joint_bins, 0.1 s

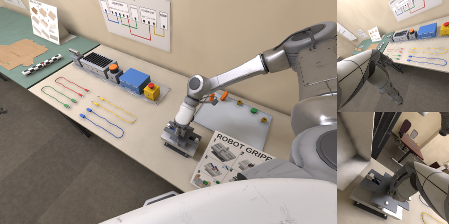R joints 70 63 -108 103 -48 46 70, 413 -187 125, -1 5 -100, -63 78 5, 12, tips 16 37 133, 25 64 135, 5 65 135, -11 46 60. L joints 2 79 8 144 62 -82 53, 473 399 372, 0 0 -100, -100 0 0, 104, tips 9 10 133, 25 -112 135, 6 -113 135, -11 -113 131. Torso joints 843. Base. Camera 125 -21 732, 56 -18 -81, -30 -95 0

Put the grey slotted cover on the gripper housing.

128 128 128 128 128 128 128 1 129 116 133 130 135 130 128 135 132 128 128 128 128 128 128 128 128 128 128 255 128 128 128 128 128 128 128 128 128 128 128 128 128 128 128 128
